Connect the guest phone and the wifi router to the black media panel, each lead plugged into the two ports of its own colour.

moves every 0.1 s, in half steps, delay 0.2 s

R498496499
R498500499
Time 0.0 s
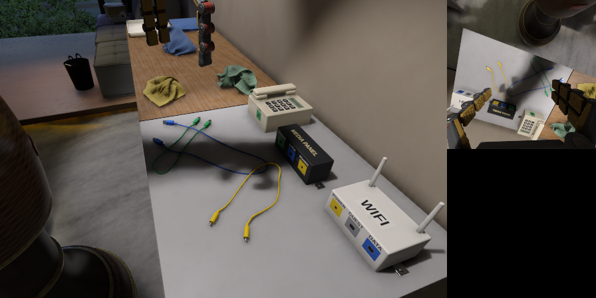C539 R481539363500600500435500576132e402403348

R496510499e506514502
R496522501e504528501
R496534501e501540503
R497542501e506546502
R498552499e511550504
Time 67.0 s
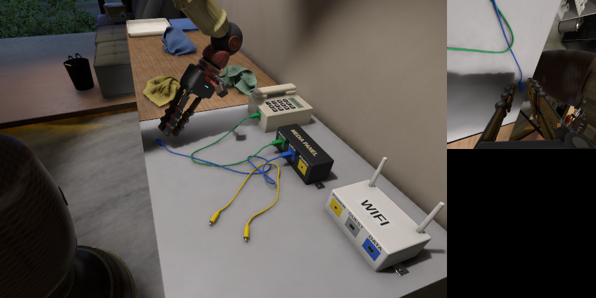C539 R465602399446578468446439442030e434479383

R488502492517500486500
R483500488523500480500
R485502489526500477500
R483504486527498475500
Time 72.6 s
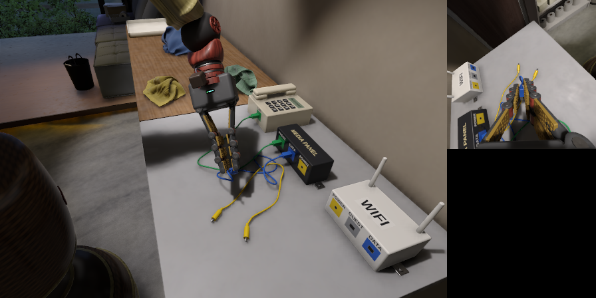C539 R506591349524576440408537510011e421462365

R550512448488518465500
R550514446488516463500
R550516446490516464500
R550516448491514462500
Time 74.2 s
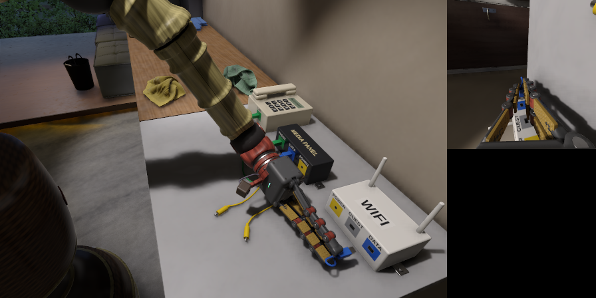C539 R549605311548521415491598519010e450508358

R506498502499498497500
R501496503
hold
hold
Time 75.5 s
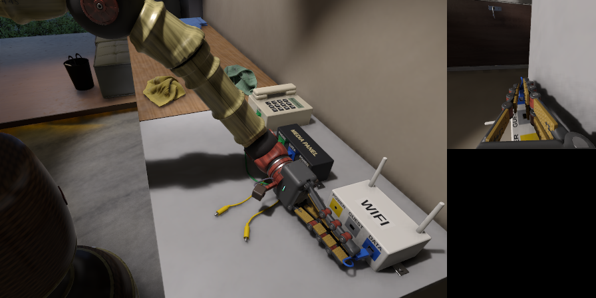C539 R556606311547516413491599513010e455517358

R511494504
hold
R511494504
hold
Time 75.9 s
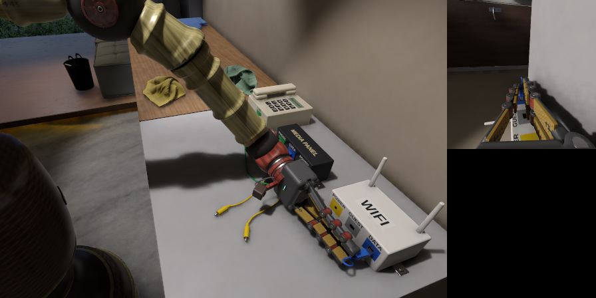C539 R556606311546516412491599513010e455518359

R510494503
R500494500
R492494498
R489494496499496497500
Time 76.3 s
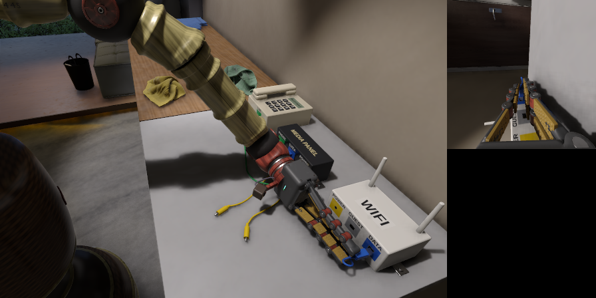C539 R556606311545516412491599513010e456518359

R488494498497500497500
R491494501
hold
R499494502
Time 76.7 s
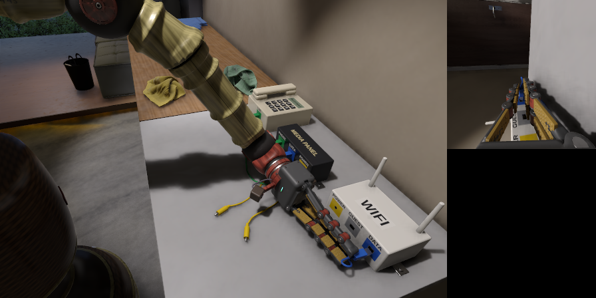C539 R555606311547514413492599512010e455517359

R502496501
R506496502
R508496502
R505494504500500500500
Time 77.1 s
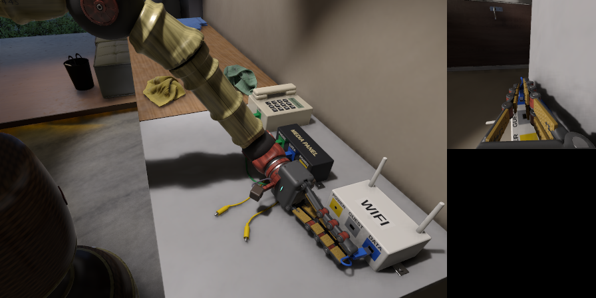C539 R555606311547514413492599511010e455517359

R505496504
R504496501
hold
hold
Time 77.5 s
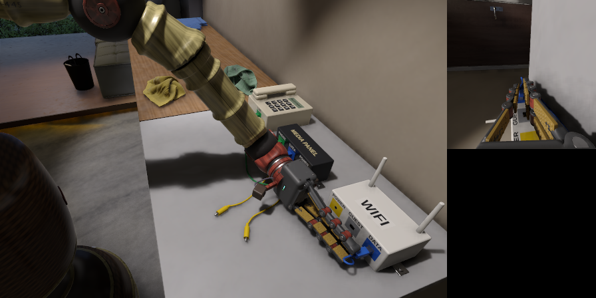C539 R556606312547514413492599511010e455518359

R508496500
R512496502
hold
R512496502
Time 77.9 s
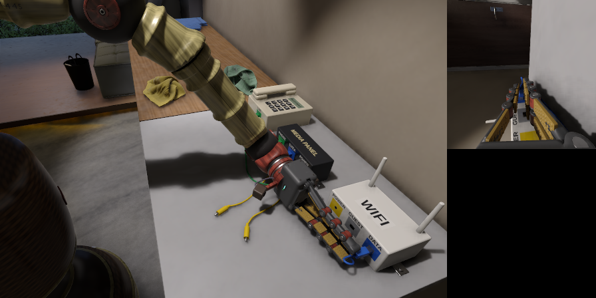C539 R556606312546514412492599511010e455519359

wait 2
R510496501
R508496502
R508496502498496499500
R508498502496496499500
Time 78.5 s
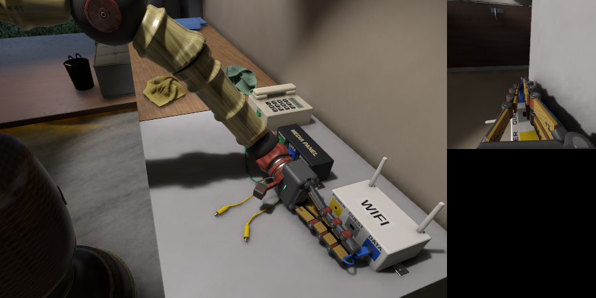C539 R556606312545513412492599511010e456520359

R508498502494496498500
R504498501494496498500
hold
R502496501497498501500
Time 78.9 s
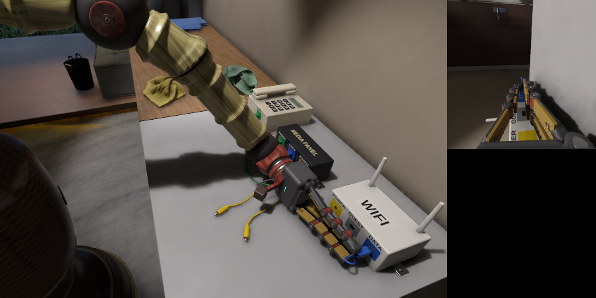C539 R557606312546510412493599508010e456521360

hold
R502498501498498499500
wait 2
R506498502
R512498502
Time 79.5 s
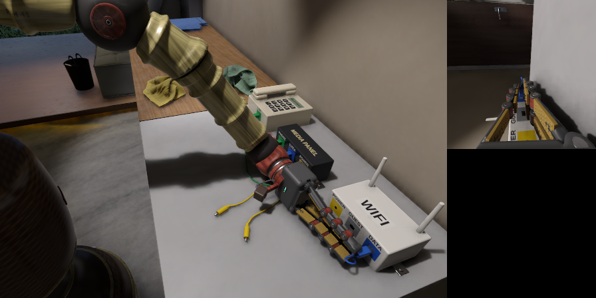C539 R557606312546509412493600507010e456522360

R516498503500498500500
R520498504
R520498504
hold
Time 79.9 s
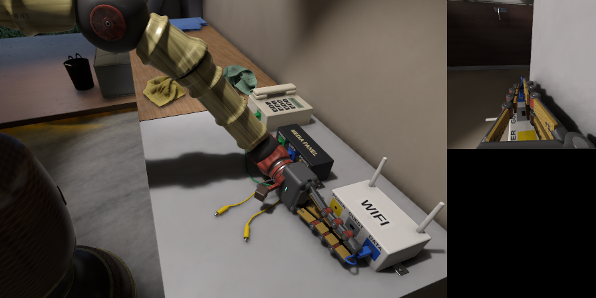C539 R558606312546509412493600507010e457523360

hold
R520498502
R521498500
R522498505
R520498510
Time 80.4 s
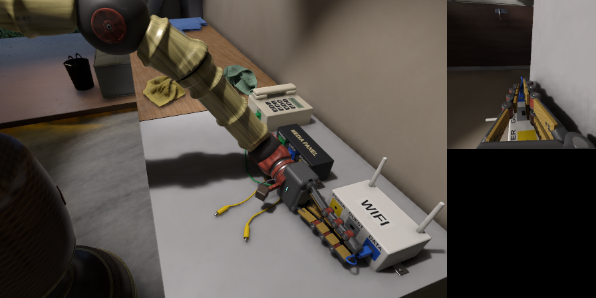C539 R558606312545509411493600507010e457524360

R520498508
R522498505
hold
hold
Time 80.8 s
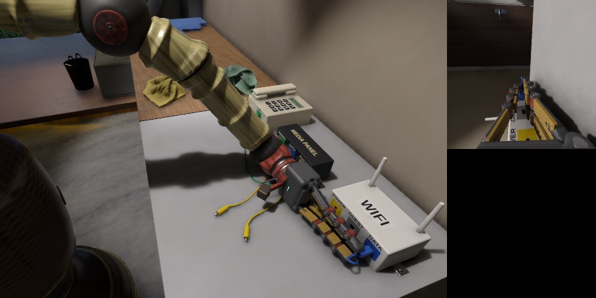C539 R559606312545509411493600507010e457524360

hold
R508498502
R497498501
R496498501
hold
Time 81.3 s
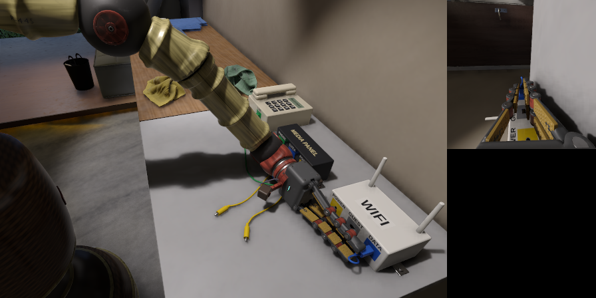C539 R559606312545509411493600507010e457524360

hold
R503498503
R506498506500498500520
R503498503
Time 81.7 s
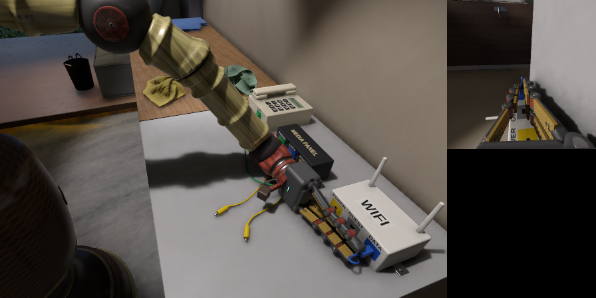C539 R559606312546509412493600507010e457523360

R499498502
hold
R494496500
hold
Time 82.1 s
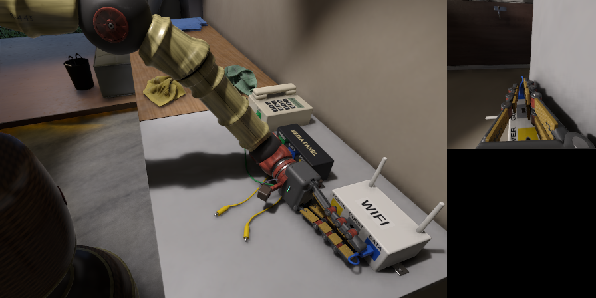C539 R559606313547510412493600507016e457523360

hold
hold
hold
R489490515
R480486531503500497500
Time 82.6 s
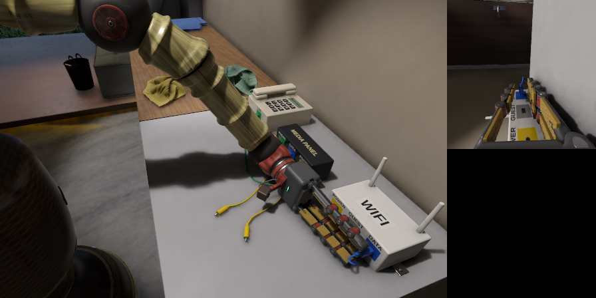C539 R559606313547510412493599507030e457522360

R479482535516502490500
R480482523528504485500
R483482516533506481500
R481486513535508482500
